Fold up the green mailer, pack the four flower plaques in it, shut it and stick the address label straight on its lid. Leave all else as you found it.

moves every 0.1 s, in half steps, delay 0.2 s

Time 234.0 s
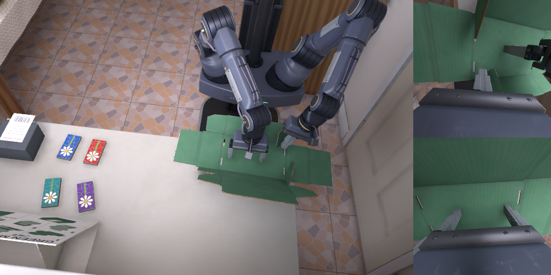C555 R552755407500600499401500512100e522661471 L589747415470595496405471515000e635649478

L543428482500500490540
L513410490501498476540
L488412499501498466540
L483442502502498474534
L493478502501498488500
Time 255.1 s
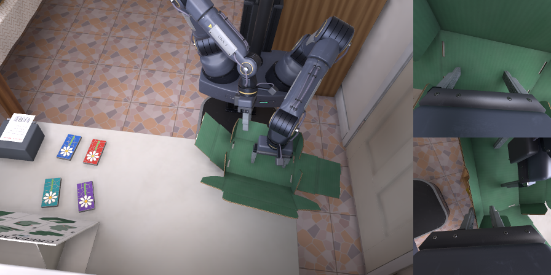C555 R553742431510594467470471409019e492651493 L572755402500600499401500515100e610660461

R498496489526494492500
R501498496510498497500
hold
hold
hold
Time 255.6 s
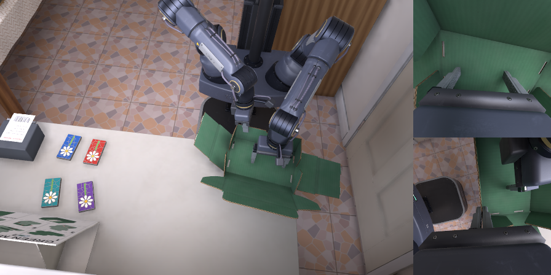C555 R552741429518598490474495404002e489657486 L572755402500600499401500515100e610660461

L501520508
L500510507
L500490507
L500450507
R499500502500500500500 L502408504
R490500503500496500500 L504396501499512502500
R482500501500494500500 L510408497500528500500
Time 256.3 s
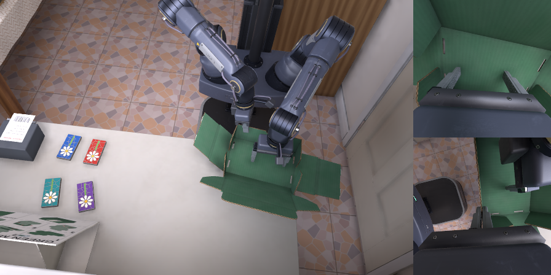C555 R552741428518598490473495404002e489657486 L572748403500600500401500516100e611657464

R477500500500492500500 L518432493500550500500
R477500500500492500500 L523452490500566500493
R479500502500492500500 L528466489500576500500
R479500502500492500500 L528476489501580498500
R479500502500492500500 L531486488500580500500
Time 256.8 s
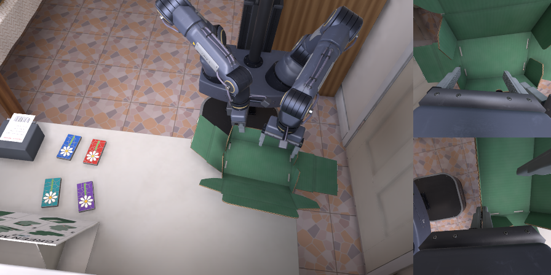C555 R548741428519598491480495402002e486657488 L575729401499600500415499552097e618655466

R480500500500494500500 L532494487500580500500
R487500500500496500500 L536500485500582500500
L536506485500582500500
L535510486500578500500
L531508488500574500500
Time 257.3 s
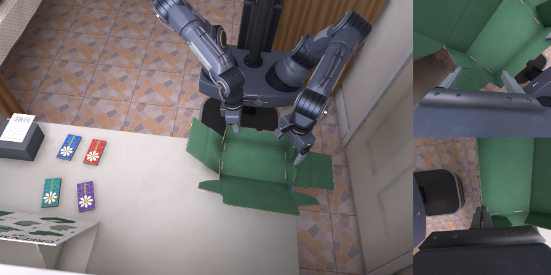C555 R543741428519598492486494401002e484657489 L584727397499600500471499596093e625657464

L520504493500548500500
L508502499500518500500
hold
hold
L497508498498502499497
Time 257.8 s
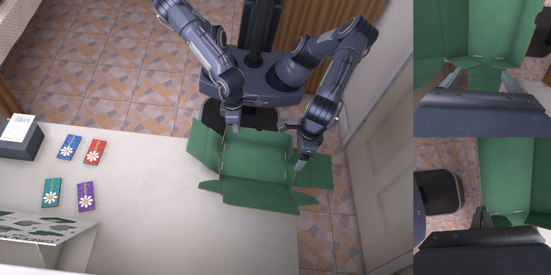C555 R543741428519598492486494401002e484657489 L589729395499600501513499599093e628659462

L493516492496504499500
L494520495
L500516500498500499492
L501512506500500500500
L503508510500500500492
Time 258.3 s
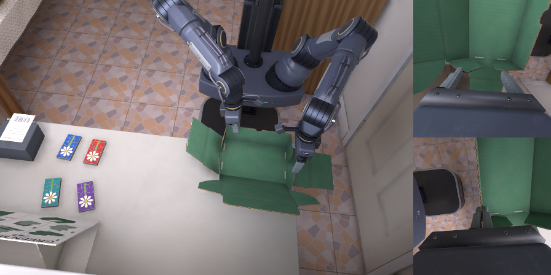C555 R543741428519598492486494401002e484657489 L588732394500600499515501599083e627659461

L500510513
L503510512503500500492
L500512513
L500514513502500501492
L500514513
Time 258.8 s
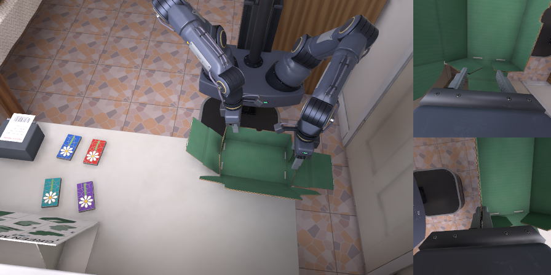C555 R543741428519598492486494401002e484658489 L589733396500600499515501599066e628658462

L502512511503500500492
L502514511
L502514511503500500493
L503516510
L503514510502500501493
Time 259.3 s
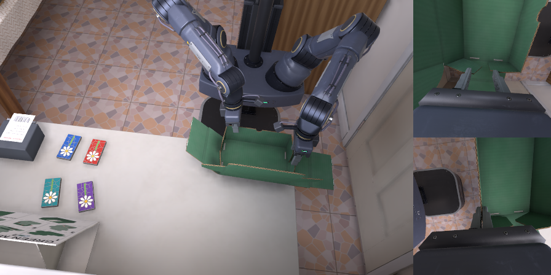C555 R543741428520598492486494401002e484658489 L589735398500600499515501599043e629657464

L501516508
L501516508502500501494
L501516508
L501512508
hold
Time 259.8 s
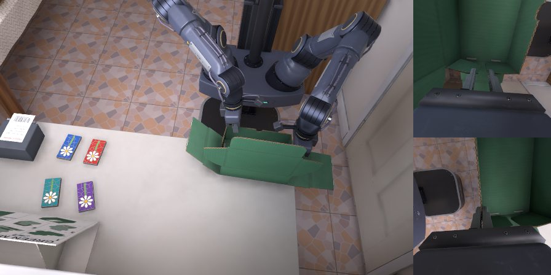C555 R543741428520598491485494401002e484658489 L589737400500600499515501599028e630657464

hold
R500500503502500501518
hold
hold
hold
hold
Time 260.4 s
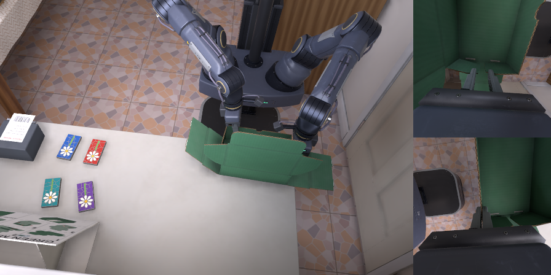C555 R543741428519598492485494401014e484657489 L589737400500600498515502599027e630657465

hold
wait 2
R499490502
R494456501502504497500e492496514
R486422502505510494500
R464414501514524488500
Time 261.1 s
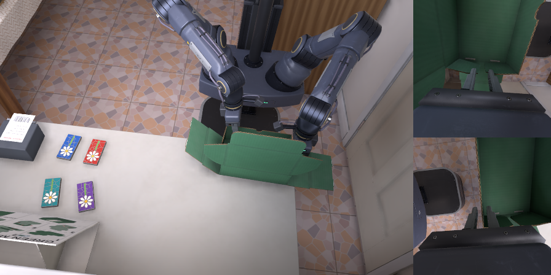C555 R543738428520598492484496401020e483657490 L589737400500600499515501599027e630657465

R444430501524538481500
R427444500531550476500
R420450500533556472500
R417456497534560471500
R420462493533558470500
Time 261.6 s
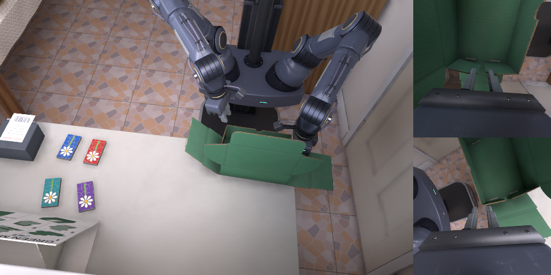C555 R528720428536593503452521415020e478655499 L589737400500600499515501599027e630657465

R422472484529560472500
R430484473520562473500
R437498460514568475500
R444510451508568479500
R446518442504572478500
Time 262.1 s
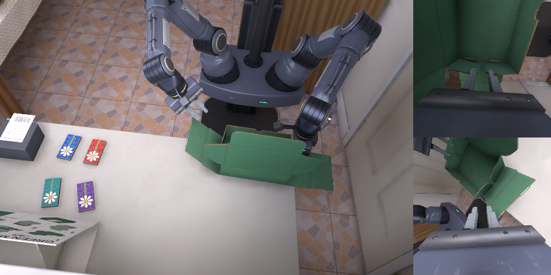C555 R509714422559581495426552458020e473657503 L589737400500600499515501599027e630657465

R448524439501572478500
R449530444500566480500
R450538453501556478500e478518503
R453560472500536477500e461534496
R457574490497518478500
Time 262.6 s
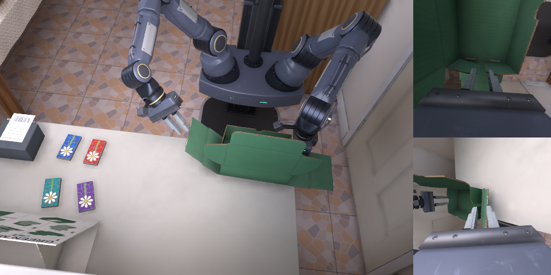C555 R495721407561569461427568506020e469660505 L589737400500600499515501599027e630657465

R473554502498506486500
hold
L502510507
hold
hold
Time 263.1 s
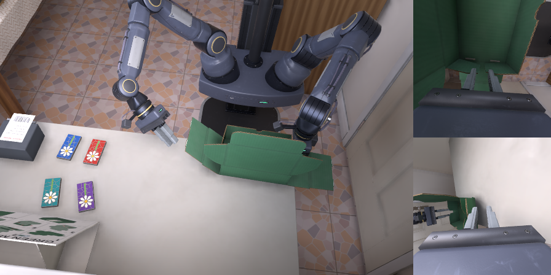C555 R489732406564562455435575511020e462666504 L589737400500600499515501599027e630657465

hold
R536528495497498498500
R566550489497498498540 L502512507
R568534489500500507500
R548492493500504523500
R541466496498504526500
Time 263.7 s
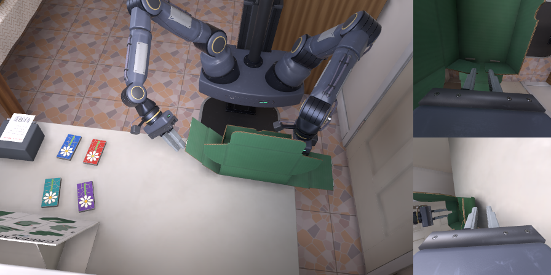C555 R498739404564562455435575510027e462667501 L589737400500600499515501599027e630657465

R541460496499504522500
R544462495498504519500 L501512506
R548464496498504516500
R549468494498504516500
R550474493498504516500
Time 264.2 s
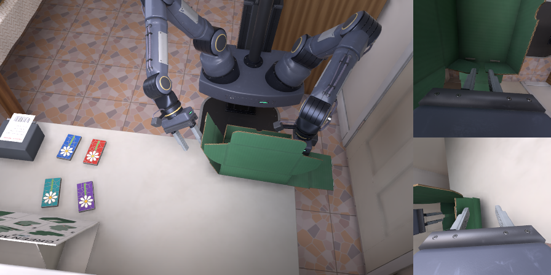C555 R509730403550572452422561511060e474657503 L589737400500600499515501599027e630657465

R556480492498502516500
R555488494501500516500
R555498494504500518500
R553508492503500520500
R550518493502500521500
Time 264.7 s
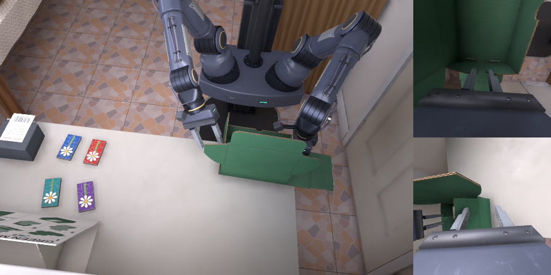C555 R522726400537579452414549513060e484652500 L589737400500600499515501599027e630657465

R546528495503500522500
R540538497505500524500
R531546498505498526490
R521550498506498535500
R510554500509500542484
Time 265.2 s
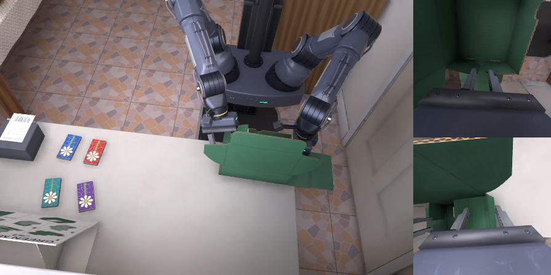C555 R533734399520586454406530514060e495650492 L589737400500600499515501599027e630657465

R495552504506500539500
R481552506504500531486
R481552506504500518500
R482544504504500508500
R489526504
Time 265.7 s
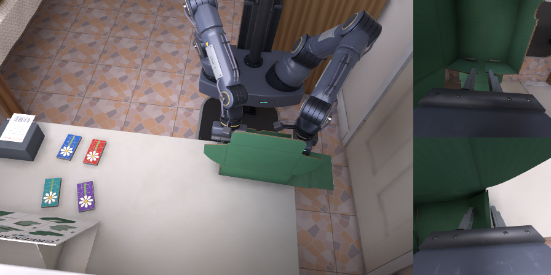C555 R532747399495590458401501515038e509652484 L590737400500600499515501599027e630657465

R493510502500500500462
hold
R493502502
hold
hold
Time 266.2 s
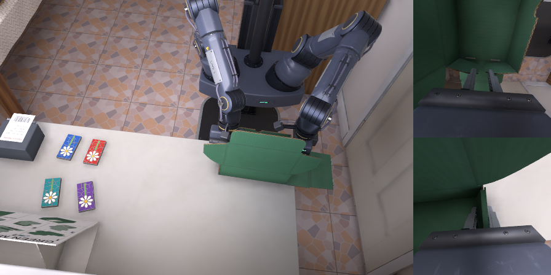C555 R530750399495591458401502515014e508652484 L589737401500600499515501599028e630657465

R502504501500500503500
R502502501
hold
R502500501
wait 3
R502506501500500500508
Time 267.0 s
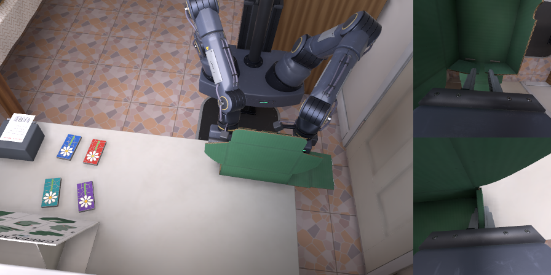C555 R530750399494591458401500514009e509652484 L589738401500600499515501599027e630657465

R502512501
R502518501
R502524501 L500510503501500498503
R500526503501502498508 L500508503
R500526503 L500502503
R502520501 L499490504502500501500
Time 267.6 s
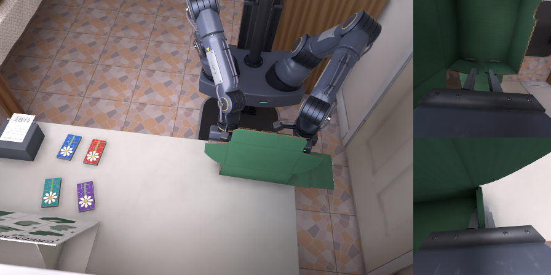C555 R530752399493591458401500515010e510653482 L590738401501600499515501599027e630657464

R502516501500500500500 L504476508502498501497
R500516500 L529468522505492504500
R500518500 L556468532510480507500
L574486521521460516500
L576504499530442523497
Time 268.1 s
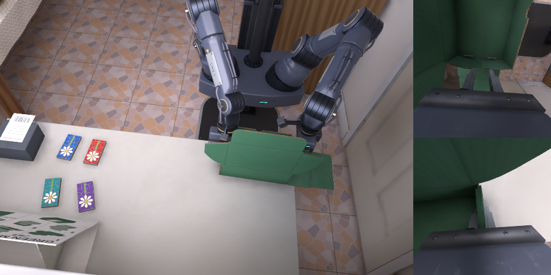C555 R530752399494591459401500515010e509653482 L595732404498600502509498600026e634654469

L574520481538432529500
L571524476537428530497
L568528469535428534500
L564530465531430536500
L560534460528430536500
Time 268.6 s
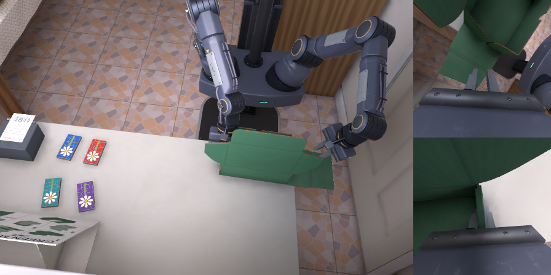C555 R530752399494591459401500515010e509653482 L614736400465591522458464583020e645663463

L558538456527428538500
L556542455524428541500
L555544454523428540500
L550544457520434537500
L543552460519438534500
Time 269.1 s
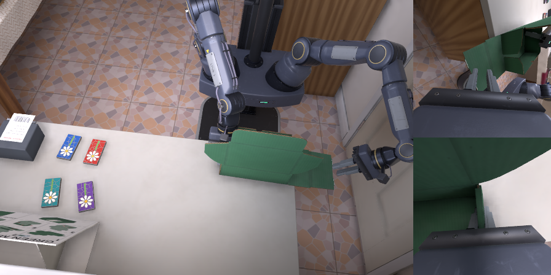C555 R530753399494591459401500515010e509653482 L629747389427568506438430535020e660678457

L515572476512460521500
L492586491506480509500
L484558501500494503500
L494522501
L499502502
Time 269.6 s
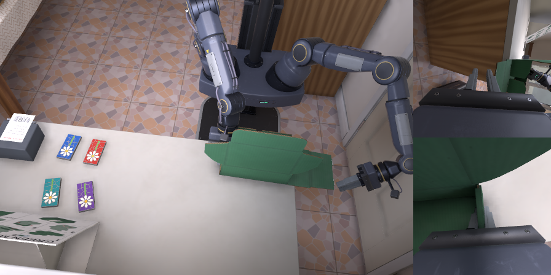C555 R530753399494591460401500515010e509653482 L633764383417554487444417508020e668689455

hold
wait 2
L497498500
L497496500
hold
hold
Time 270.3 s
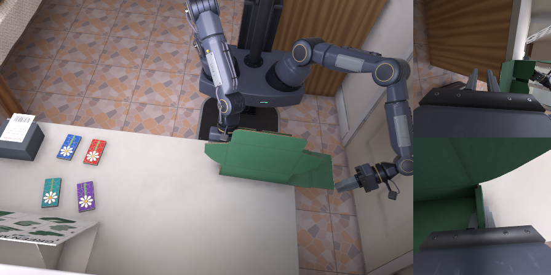C555 R530753399494591460401500515010e509653482 L633764383417555487444417508020e668689455

hold
L457500510
L421496518
L428468516499500502500
L462438511500500503509
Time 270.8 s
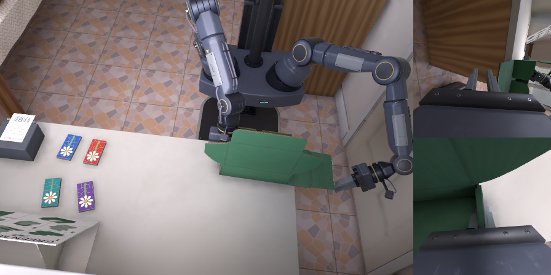C555 R530753399494591460401500514010e509653482 L626764385417555486444418508019e666686456

L486422505500500497500
L488422503499500494540
L484424501496498485500
L480426503494498478500
L471430506489494472500
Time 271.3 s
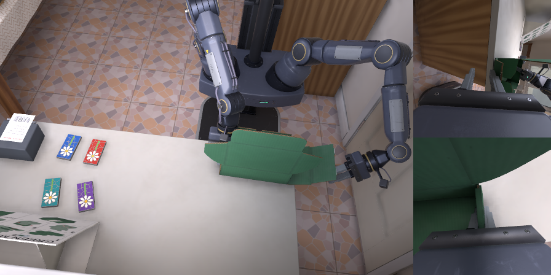C555 R530753400494591460401500514009e509653482 L619747386420558485441420509048e661673462

L464438508486490469500
L454444508485490474500
L447452508487492480500
L438458509486492482500
L434462511486492482500
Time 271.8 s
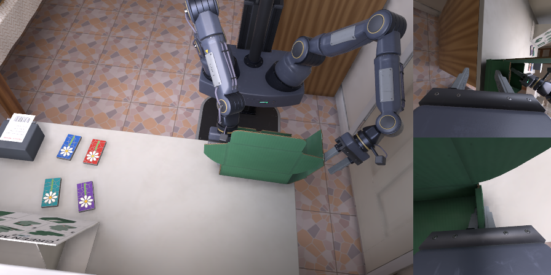C555 R530753399494591460401500514009e509653482 L609731387437572473423437512060e651657474

L438474513490494483500
L442488511495498484500
L446500509498500483500
L447510508497502480500
L451520508497500480500
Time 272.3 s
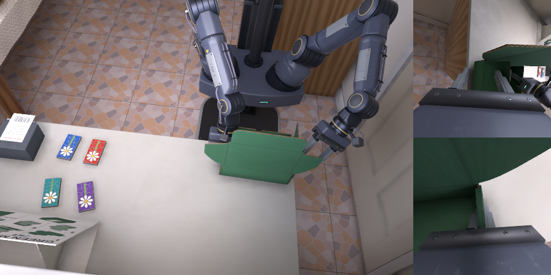C555 R530753399494591460401500514010e509653482 L594726390450579465414451513060e643650480

L456528509498500479500
L461538508498500476500
L467546508496502472490
L481550506495502464500
L492554504494500458484
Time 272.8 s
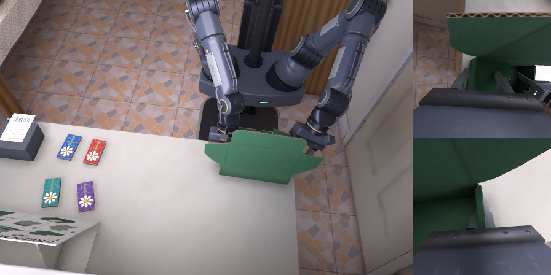C555 R530753399494591460401500514010e509653482 L583734391467587462406470514060e632649477

L507556500494500461500
L513560500497500470494
L518554499499500482500
L518546499500500490500
L514526501
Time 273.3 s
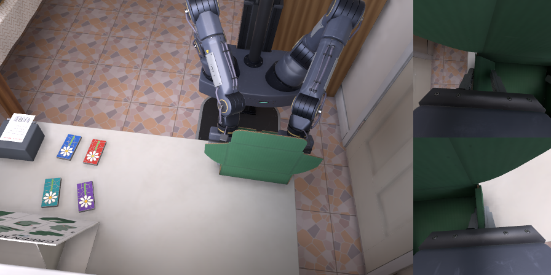C555 R530753399494591460401500514010e509653482 L584747391492591458401499515038e616650474

L507510500501500498462
hold
hold
hold
hold
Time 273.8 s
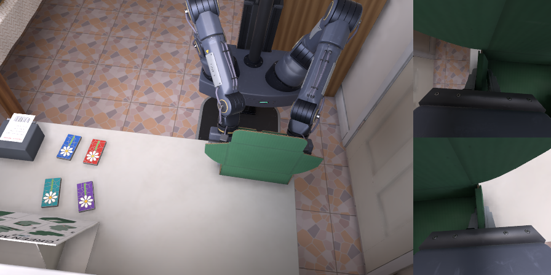C555 R530753399494591460401500515010e509653482 L587749391493591459401499514011e616650473

hold
L496504502
L496502502
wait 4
L496506502499502502508
L496512502
L496520502
L496526502
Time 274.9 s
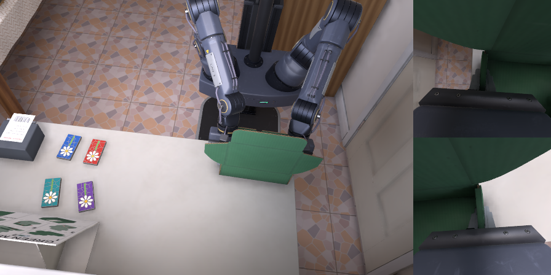C555 R530753399494591460401500515010e509653481 L587749391494591459401500514009e615650473

L496530502502500501508
L495530504
hold
L496520502500502500500
hold
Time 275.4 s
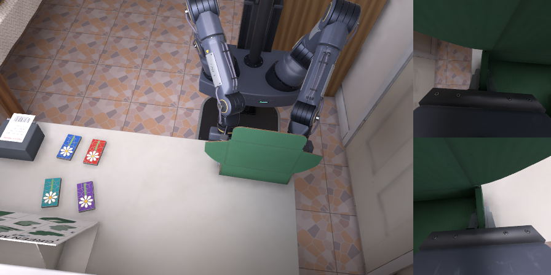C555 R530753399494591460401500515010e509653481 L587752391494591458401500514010e614651472

hold
R490500493497500500490 L486502495500500500490
R476488485500498500500 L474488488
R458484473 L455484476500498500500
R446486469500498500500 L443486472
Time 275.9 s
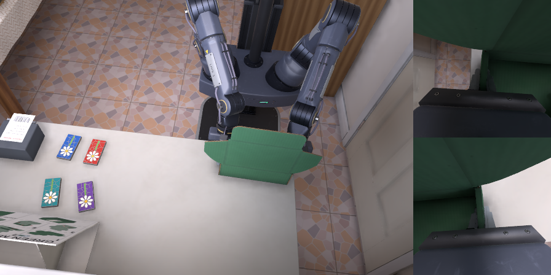C555 R528752398494592460401500514009e508654481 L585752389495591459401500514010e613652471

R441494466500498500500 L437494470499498502500
R438498463 L434496468
R438498463500498500500 L435498466497498500500
R440498463500498500500 L437500468
R444504465500498500500 L440504470499498502500
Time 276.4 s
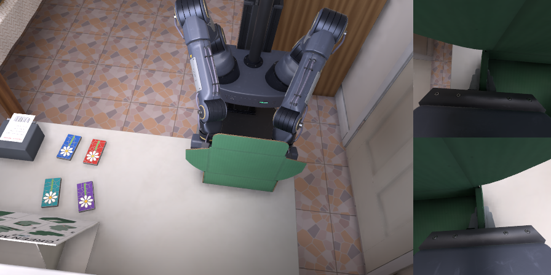C555 R512751389495591460401500512009e499658479 L569750381495591459401500512009e603657466

R452508471500498500527 L446508475500498500527
R473508482 L468508486
R492506494 L488506496
Re495508494
R502496504 L505494504
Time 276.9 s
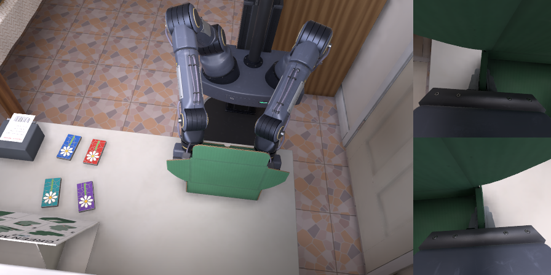C555 R502752382496592460401500510016e494662475 L558752376496591459401501511026e595663461

R503466512 L505460514
R505430524 L506420525
R506406532 L509398534
R506410532502500501500 L515404536
R506422535510500500500 L534426541506500499500
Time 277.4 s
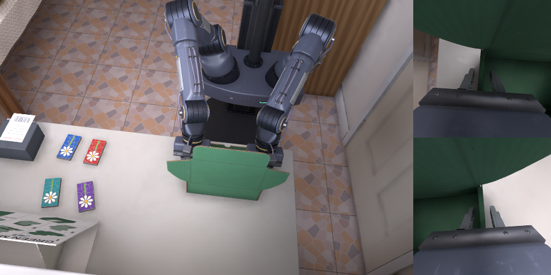C555 R503741386496591460401500511036e493657482 L559739380496591459401500511036e599657467

R507434540520502497500 L558450546513500500500
R508450549531502496500 L577470551518502499500
R509462554541504496500 L589482552520502497500
R510470557546504495500 L594488555521502496500
R511472556545504494500 L595488557522502497500
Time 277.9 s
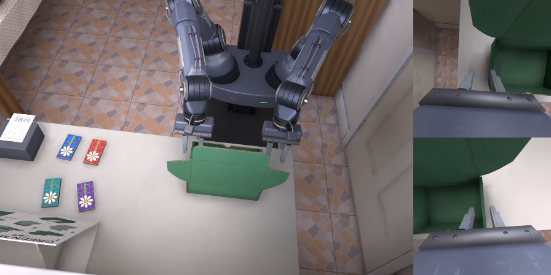C555 R504725397497598479401500512036e494654486 L574726392496595469401500512036e612649476

R507482538529502494500 L594486555522502497500
L595486557522500497500
L595488557522500497500
L592488554520502497500
L595488557521502498500
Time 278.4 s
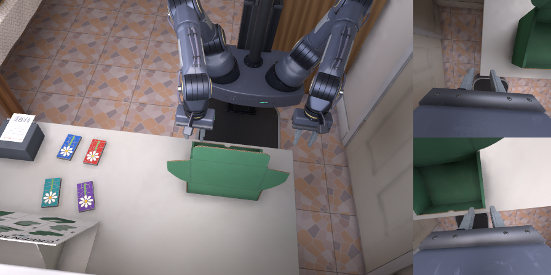C555 R506721405500600500401500514036e496656482 L598723406498599487401500513036e627645484

L586486552520502497500
L555492534514502498500
L520496513
hold
hold
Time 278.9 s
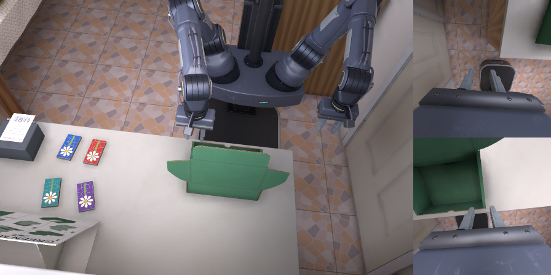C555 R506721404500600500401500514036e496656482 L615721416499600500401499515036e634644489

R500498503
R500490503e498494496 L499492502e494490498
R500476503e498480496 L499478502e494476498
R500462503e498466496 L499462502e497462498
R500450503e501458496 L502450501e498458499
R499444502e502458497 L502442501e500456500
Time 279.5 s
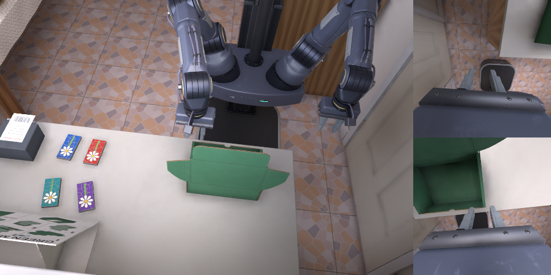C555 R506717405500600500401500514036e495652482 L615717415500600501401500515036e634640490

R499448502e502460497 L500448503e500458500
R500456503e501460496 L500456503e500458497
R502460501e501460496 L499460502e498458496
R502458501e501460496 L499458502e498458496
R500458503e501460496 L499458502e500458497
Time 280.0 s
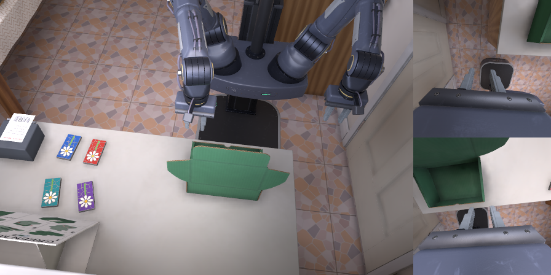C555 R506704405500600500401500514036e495641482 L615704415500600501401500515036e634629490

R500458503e500460497 L500458503e500458497
R499460502e501460496 L500460503e498458496
R499468502e499460494 L502468501e496458495
R500480503e499474494 L502482501e496472495
Le498490496
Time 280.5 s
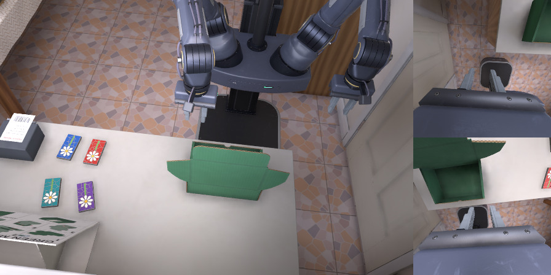C555 R506694404500600500401500514036e495630482 L615694415500600500401500515036e634618490

hold
hold
B501498500
B508491500
B518480501
B529469502
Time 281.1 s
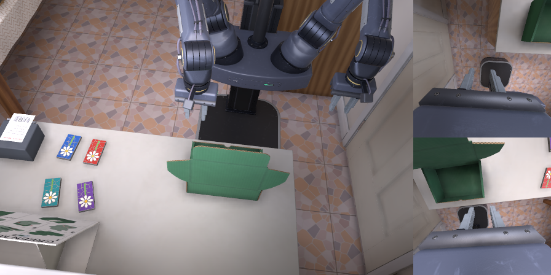C555 R505693404500600500401500514036e494629482 L615694415500600500401500515036e632616489

L491500498 B534463502
B536460502
B531466502
R504496505 B523475502
B512487501
